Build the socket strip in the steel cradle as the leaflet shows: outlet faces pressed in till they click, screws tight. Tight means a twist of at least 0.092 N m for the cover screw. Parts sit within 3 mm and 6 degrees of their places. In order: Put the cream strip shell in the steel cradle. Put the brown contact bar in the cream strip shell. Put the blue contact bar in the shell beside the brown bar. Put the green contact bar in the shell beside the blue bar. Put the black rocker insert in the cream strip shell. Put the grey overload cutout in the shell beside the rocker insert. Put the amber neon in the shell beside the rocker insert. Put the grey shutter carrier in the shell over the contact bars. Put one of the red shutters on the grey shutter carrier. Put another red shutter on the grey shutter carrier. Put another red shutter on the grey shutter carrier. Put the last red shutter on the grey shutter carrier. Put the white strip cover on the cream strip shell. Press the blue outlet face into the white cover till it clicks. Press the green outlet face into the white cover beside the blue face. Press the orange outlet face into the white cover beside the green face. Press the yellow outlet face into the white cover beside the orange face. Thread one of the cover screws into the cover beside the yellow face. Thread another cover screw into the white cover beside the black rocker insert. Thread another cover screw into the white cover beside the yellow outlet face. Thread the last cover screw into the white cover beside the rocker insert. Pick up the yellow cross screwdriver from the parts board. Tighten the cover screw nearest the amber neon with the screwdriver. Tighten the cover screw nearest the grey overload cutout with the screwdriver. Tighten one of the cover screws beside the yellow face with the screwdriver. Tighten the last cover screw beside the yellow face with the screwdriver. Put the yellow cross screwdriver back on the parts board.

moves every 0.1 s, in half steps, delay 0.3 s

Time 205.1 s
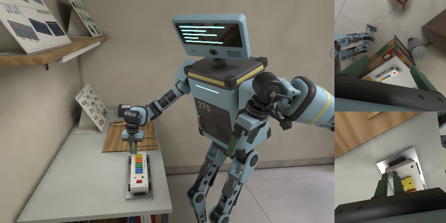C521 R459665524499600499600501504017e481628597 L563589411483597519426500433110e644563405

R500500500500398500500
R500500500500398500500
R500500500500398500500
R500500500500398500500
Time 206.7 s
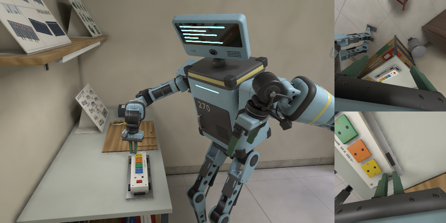C521 R459665525499600499400499495014e468607602 L563589411483597519426500433110e644563405

R500500500500398500500
R500500500500396500500
R500500500500396500500
R500500500500398500500
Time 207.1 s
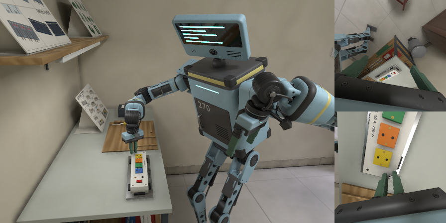C521 R459665524499600499433499426014e466604602 L563589411483597519426500433110e644563405

R500500500500398500500
R500498500500398500500
R500500500501398498500
R500500500501398498500
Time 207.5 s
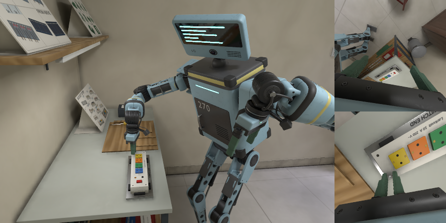C521 R459665524499600499506499400014e465600602 L563589411483597519426500433110e644563405

R501500498500398500500
R500500500500412500500
R500500500500486500500
R500500500500568500486
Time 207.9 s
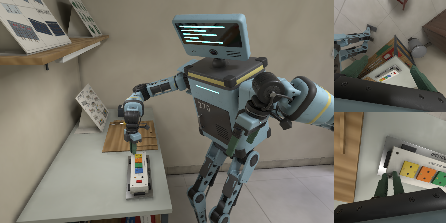C521 R459665524500600499575500434014e464597602 L563589411483597519426500433110e644563405

R500500500500604500500e503508500
R500500500500608500500
R500500500500608500500
R500500500500610500500
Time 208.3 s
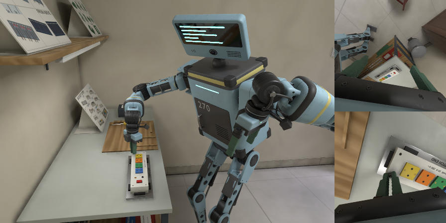C521 R459665524500600499553500415008e464598602 L563589411483597519426500433110e644563405

R500500500500610500500
R500500500500608500500
R500500500500608500500
R500500500500608500500
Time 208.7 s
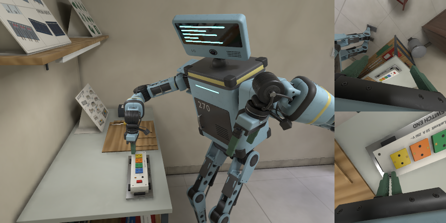C521 R459665524500600499472499404008e465602602 L563589411483597519426500433110e644563405

R500500500500608500500
R500500500500610500500
R500500500500610500500
R500500500500608500500
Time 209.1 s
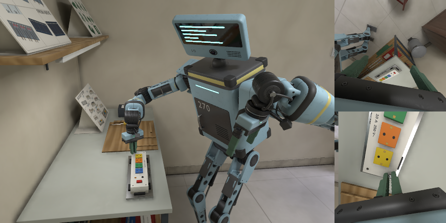C521 R459665524500600499410499456008e467605602 L563589411483597519426500433110e644563405

R500500500500608500500
R500500500500610500500
R500502500500610500500
R500502500500608500500
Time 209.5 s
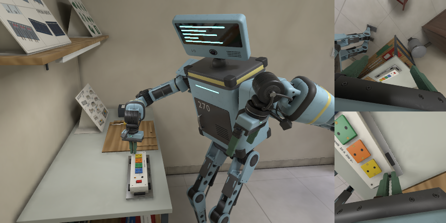C521 R459665524500600499407500537008e469610602 L563589411483597519426500433110e644563405

R500502500500608500500
R500502500500610500500
R500502500500610500500
R500502500500608500500
